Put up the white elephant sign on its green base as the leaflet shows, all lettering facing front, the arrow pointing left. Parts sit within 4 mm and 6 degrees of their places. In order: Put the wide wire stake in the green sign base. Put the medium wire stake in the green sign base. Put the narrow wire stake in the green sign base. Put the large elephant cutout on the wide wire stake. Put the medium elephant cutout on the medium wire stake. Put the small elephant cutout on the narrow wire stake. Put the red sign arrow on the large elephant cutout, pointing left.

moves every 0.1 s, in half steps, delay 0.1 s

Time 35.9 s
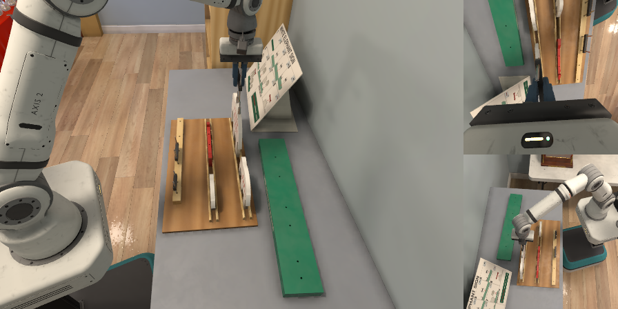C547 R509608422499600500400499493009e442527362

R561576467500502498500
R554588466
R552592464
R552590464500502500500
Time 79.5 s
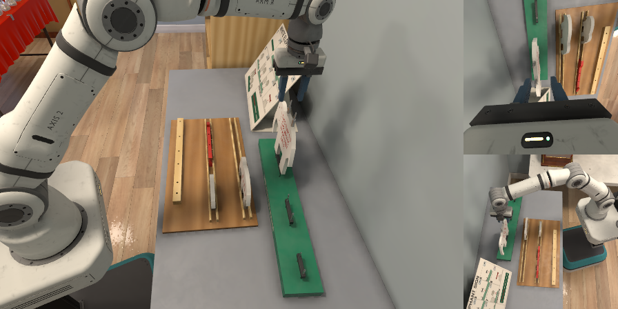C547 R539601397500600501400500490040e458535355

R438532453
R436560451
R438576453
R444586454
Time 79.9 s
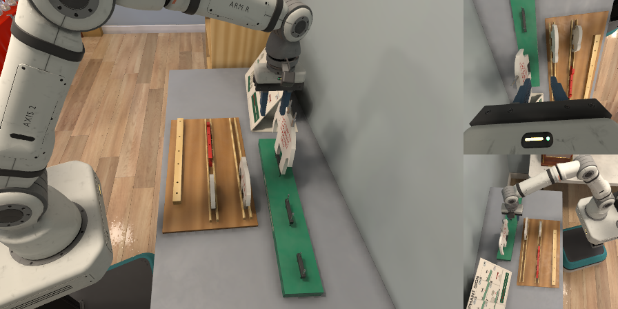C547 R527609387500600501400500490040e448525348

R449590456
R455592455500498500500
R460592454
R467584456
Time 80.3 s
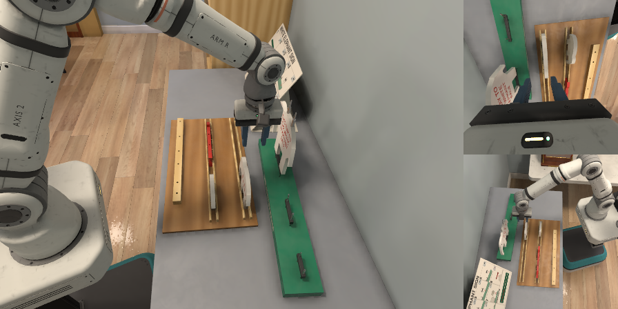C547 R517628378500600501401500490040e444522345

R470572463
R477554476
R488534487
R497516494
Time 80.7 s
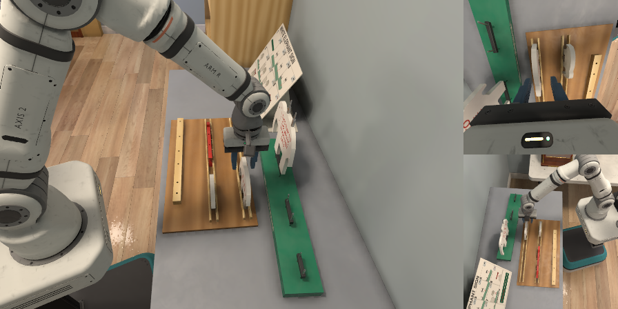C547 R511642371500600501401500490040e446523344

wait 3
R500500500
hold
hold
R510510501
R520524502
